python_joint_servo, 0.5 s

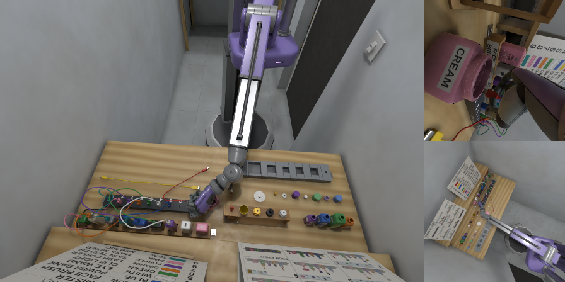R joints 18 72 268 -76 -43 19, 798 -407 58, -21 -87 -45, 97 -23 -2, 0, tips 19 35 104, 19 61 104, 7 33 70, -8 29 64, -17 31 56. Torso joints 692. Base. Camera 1051 -312 891, -55 3 -83, 9 100 -2
arm.servo_j([0.306, 1.263, 0.268, -1.332, -0.750, 0.328])
arm.gripper.move(0.000)
arm.move_thumb(0.019, 0.035, 0.104)
arm.move_index(0.019, 0.061, 0.104)
arm.move_middle(0.007, 0.033, 0.070)
arm.move_ring(-0.008, 0.029, 0.064)
arm.move_little(-0.017, 0.031, 0.056)
torso.move(0.692)
base.move(0.000, 0.000, 0.000)

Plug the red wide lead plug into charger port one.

arm.servo_j([0.308, 1.269, 0.267, -1.315, -0.750, 0.311])
arm.move_thumb(0.020, 0.040, 0.100)
arm.move_index(0.020, 0.056, 0.102)
arm.move_middle(0.007, 0.033, 0.069)
arm.move_ring(-0.008, 0.029, 0.062)
arm.move_little(-0.016, 0.031, 0.056)
